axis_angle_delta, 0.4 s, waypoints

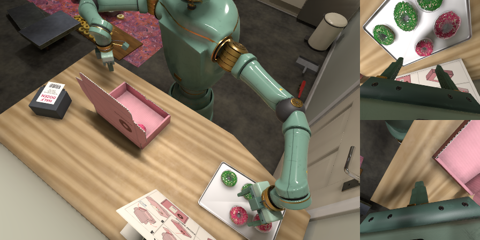R 451 -159 106, -1 0 -100, 46 89 0, 0. L 469 662 119, 22 -15 -96, 51 86 -2, 84. Base. Camera 766 557 873, -41 -33 -85, -73 68 8

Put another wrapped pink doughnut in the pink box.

right position: 0.0 0.0 0.0
left position: -0.2 0.8 -6.0; rotation: 0.87 0.14 -0.47 1.6
base: 0.0 0.0 0.0
